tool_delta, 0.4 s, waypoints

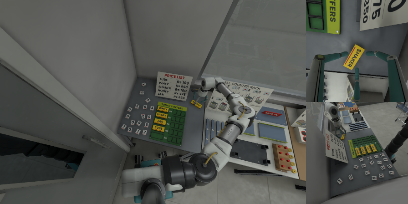R 400 1112 574, 0 100 -1, 62 1 79, 66, tips 0 -39 199, 34 20 200, -34 20 200. Base. Camera 1153, 0 89 46, 100 1 0

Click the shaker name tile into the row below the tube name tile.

R501502508499500500501t500500500i500500500m500500500 B500501500
